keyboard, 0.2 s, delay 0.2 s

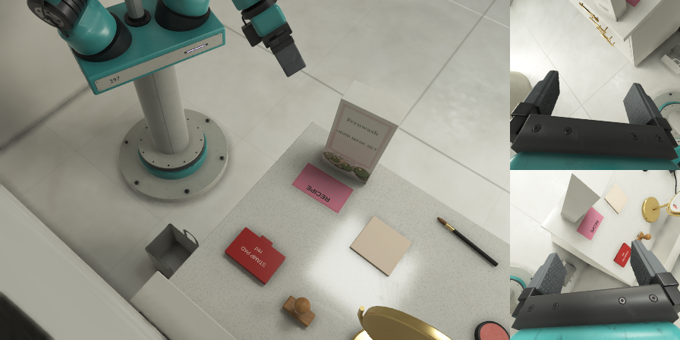R 82 551 568, 53 76 -38, 9 -49 -86, 94. L 140 526 852, 42 70 -58, -87 50 -2, 94. Camera 1756, 3 86 50, 100 -3 0

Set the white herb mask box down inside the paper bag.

R> d23 f2 s1 i4 e6 l4
